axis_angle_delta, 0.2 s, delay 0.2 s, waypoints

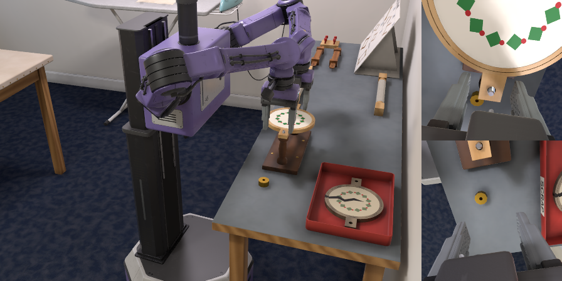R 394 -162 972, 0 0 -100, 100 6 0, 60. L 377 125 904, 0 0 -100, -100 -6 0, 52. Base. Camera 682 -1299 1598, -35 79 -50, 92 39 -2

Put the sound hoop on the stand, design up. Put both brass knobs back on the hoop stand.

right position: -0.6 -0.4 -0.8; rotation: 0.00 0.00 1.00 7.9; gripper: 5.6
left position: 0.0 0.3 1.9; rotation: 0.21 -0.18 0.96 0.6
